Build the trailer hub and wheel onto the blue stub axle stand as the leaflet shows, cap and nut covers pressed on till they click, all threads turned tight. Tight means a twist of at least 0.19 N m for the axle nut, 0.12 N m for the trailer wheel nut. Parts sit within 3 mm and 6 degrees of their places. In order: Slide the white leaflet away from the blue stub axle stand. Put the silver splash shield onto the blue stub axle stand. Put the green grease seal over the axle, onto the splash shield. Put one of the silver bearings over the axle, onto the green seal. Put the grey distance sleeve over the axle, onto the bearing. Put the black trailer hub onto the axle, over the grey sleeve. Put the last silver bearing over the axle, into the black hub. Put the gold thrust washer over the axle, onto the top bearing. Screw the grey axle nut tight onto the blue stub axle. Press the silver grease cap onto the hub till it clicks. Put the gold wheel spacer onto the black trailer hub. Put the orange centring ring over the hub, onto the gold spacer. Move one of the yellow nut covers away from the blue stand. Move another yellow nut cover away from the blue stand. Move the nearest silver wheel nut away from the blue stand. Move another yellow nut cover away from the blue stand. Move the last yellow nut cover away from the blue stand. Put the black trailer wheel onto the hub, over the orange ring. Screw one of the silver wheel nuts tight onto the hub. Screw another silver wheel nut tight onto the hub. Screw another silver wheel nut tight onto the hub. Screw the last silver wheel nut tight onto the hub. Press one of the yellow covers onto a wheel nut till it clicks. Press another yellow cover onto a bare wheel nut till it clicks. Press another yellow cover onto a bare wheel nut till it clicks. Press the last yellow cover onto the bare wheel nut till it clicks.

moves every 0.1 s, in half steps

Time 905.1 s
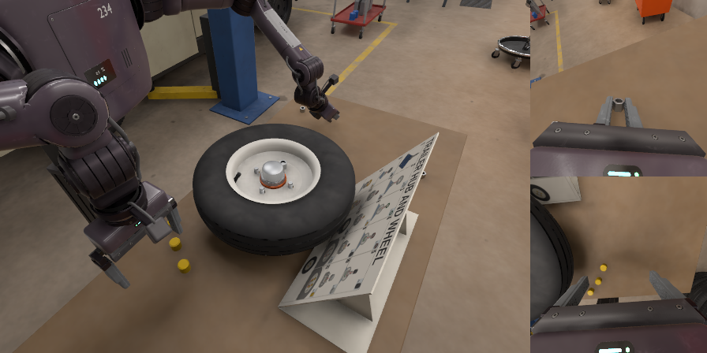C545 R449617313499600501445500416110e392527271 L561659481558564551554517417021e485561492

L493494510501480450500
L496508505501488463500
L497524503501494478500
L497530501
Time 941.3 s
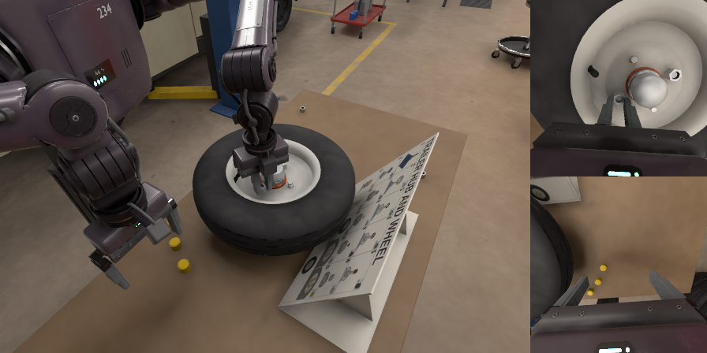C545 R449617313499600501445500416110e392528270 L496633365500600500591500541018e497536433

L491498500500594500500e492474488
L490498502500610500500e491468487
L490498502500612500500e491472487
L491498505500612500500e490470489
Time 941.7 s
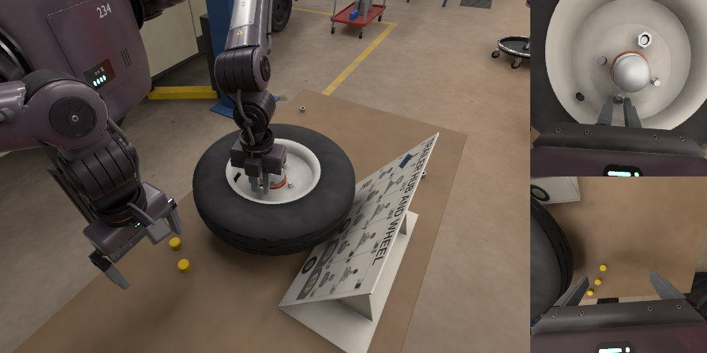C545 R449617313499600501445500416110e392527270 L495633365500600500592500461018e496530431

L491498505500610500500e488468488
L493498506500610500500e486468487
L494498508499610502500e485470489
L494498508500610500500e485470489
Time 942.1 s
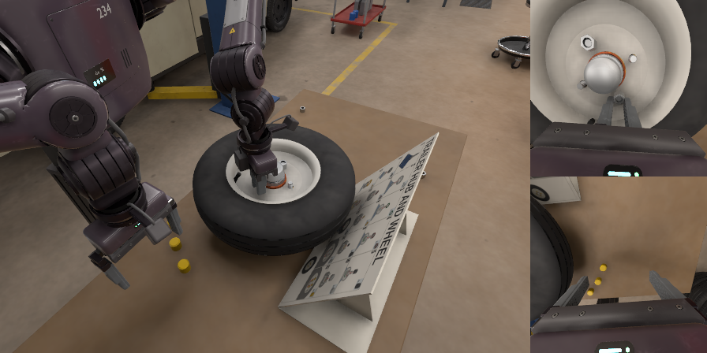C545 R449617313499600501445500416110e393527270 L494633366500600500533500405018e493523429

L497498507500602500510e486474487
L498498505500564500507e491484491
L497498503500522500500
hold
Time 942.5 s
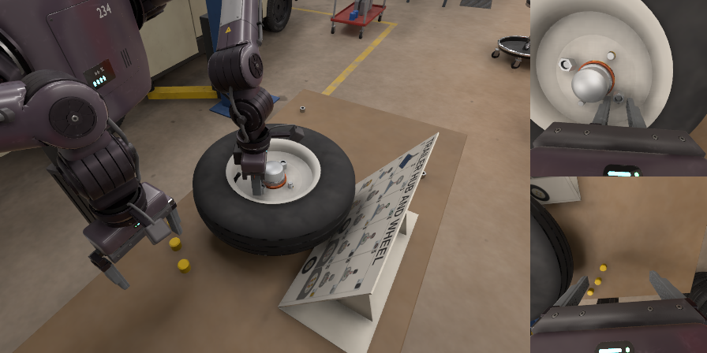C545 R449617312499600501445500416110e393527270 L493633366500600500494500400028e491519428

L501498503500492500500
L502498501500454500500
L501498498500412500500
L502498496498392499500e515532507
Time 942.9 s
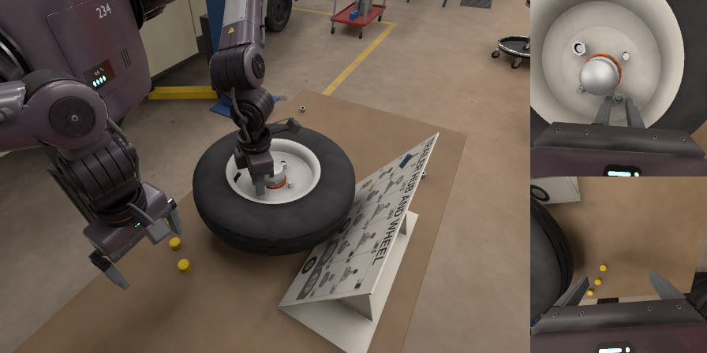C545 R449617312499600501445500416110e393527270 L493633365500600500528500404025e492522429

L502498496500388500500
L501498498500390500500
L503500499500390500500e511532505
L504500500500390500500
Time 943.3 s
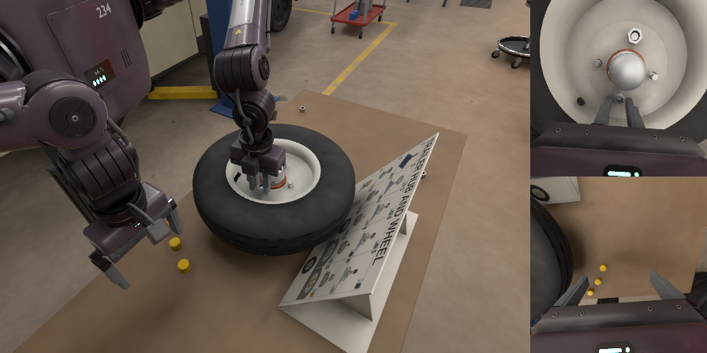C545 R449617313499600501445500416110e393527270 L495633364500600500594500467025e495529431

L504498500500390500500
L505498502500390500500e508532506
L506498505500398500484
L502500505500438500500
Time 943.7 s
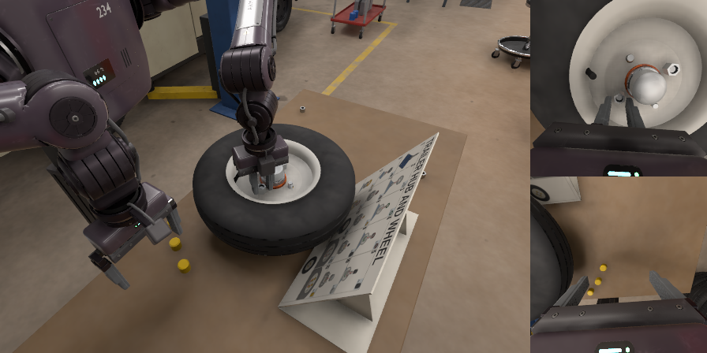C545 R449617313499600501445500416110e393527270 L496632365500600500591500541025e497535433

L498500504500478500500
hold
L497498501
hold
L497498501500508500500
